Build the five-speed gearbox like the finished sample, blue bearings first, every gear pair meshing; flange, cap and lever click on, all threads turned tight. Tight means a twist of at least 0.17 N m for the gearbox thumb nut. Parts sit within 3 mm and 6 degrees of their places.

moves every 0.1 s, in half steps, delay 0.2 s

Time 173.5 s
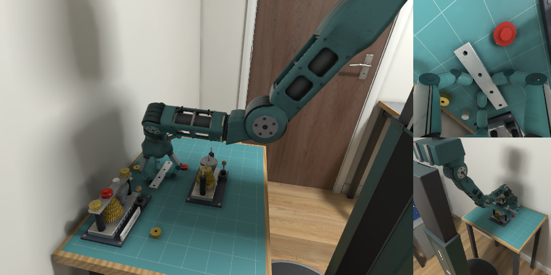C528 R459616399500600500531500405037t500472636i525514636m480512637e529551369

Rt500506498i493496497m506497496
Rt500509496i489493494m509495493
hold
hold
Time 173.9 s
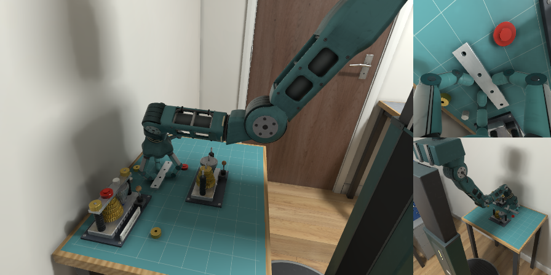C528 R460616399500600500531500405034t500475636i524514636m482510636e529551369

hold
Rt500503498
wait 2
R504480498
R514460497
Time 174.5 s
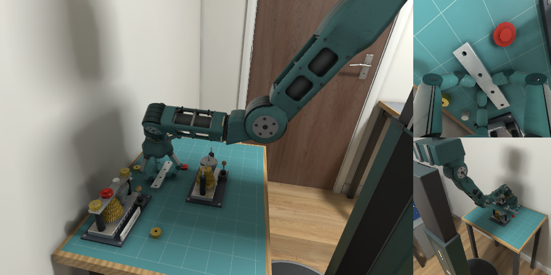C528 R460616399500600500531500405030t500478634i524514636m483510635e529551369

R539446488
R563440480
R576438475
R578436474
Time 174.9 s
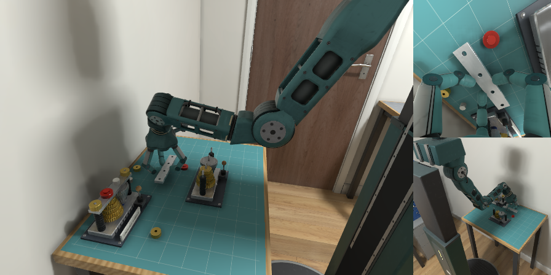C528 R465608398500600500531500405030t500478634i524514636m483510635e534553368

R577438477
R577440477
R579442476499498498500
R574452476
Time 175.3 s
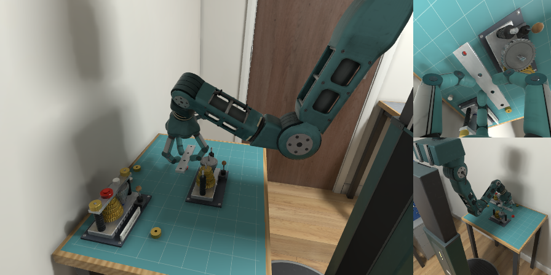C528 R482594393499600500531501405030t500478634i524514636m483510635e547559365

R553484482
R529516490
R512522497
hold
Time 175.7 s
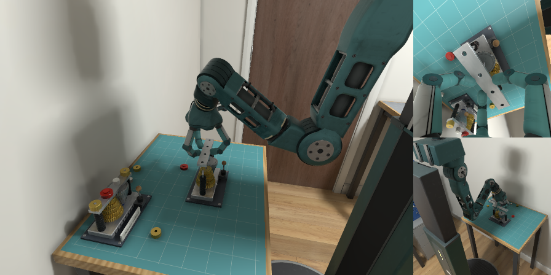C528 R495588388499600500532500405030t500478634i524514636m483510635e557561362

hold
hold
R500500500501504502500
R497500499502508504500
